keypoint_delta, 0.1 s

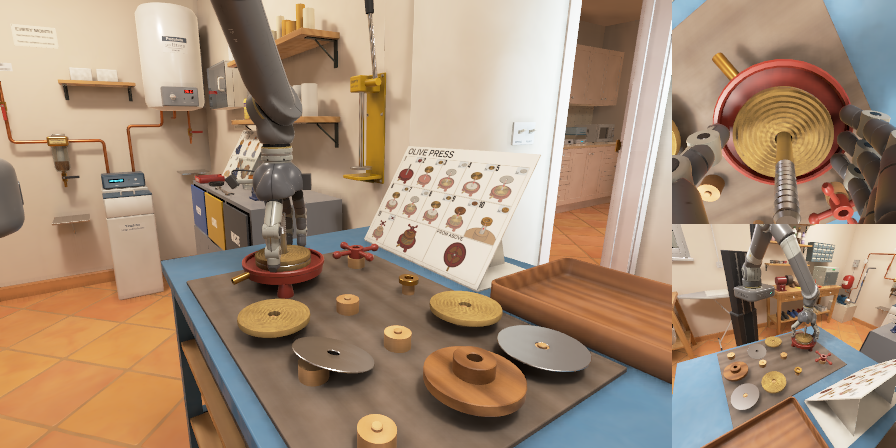R -114 240 767, 0 100 2, 7 -2 100, 119, tips 0 -72 176, 30 67 178, 0 70 178, -30 68 178. Base. Camera 324, 0 24 97, 100 1 0

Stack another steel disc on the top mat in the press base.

R507487496501499504500499495t500499500i500503500m500501500r500503500 B500500500
